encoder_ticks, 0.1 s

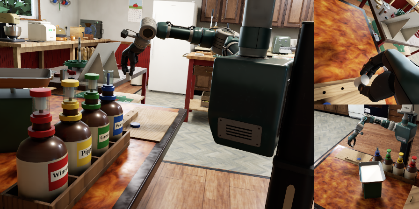R joints 116 54 -106 91 74 -75 59, 633 -285 1004, 0 -1 -100, 94 -35 0, 16, tips 15 30 124, 24 61 126, 7 61 125, -10 42 58, -21 41 52. Torso joints 577. Base. Camera -111 764 1202, 47 -84 -25, -86 -50 7
3371,2658,837,3080,2888,1198,2714,16,15,30,124,24,61,126,7,61,125,-10,42,58,-21,41,52,577,0,0,2048

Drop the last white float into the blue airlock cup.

3405,2630,859,3123,2923,1160,2728,1,16,38,122,23,56,125,6,58,124,-10,43,57,-21,41,53,576,0,0,2048
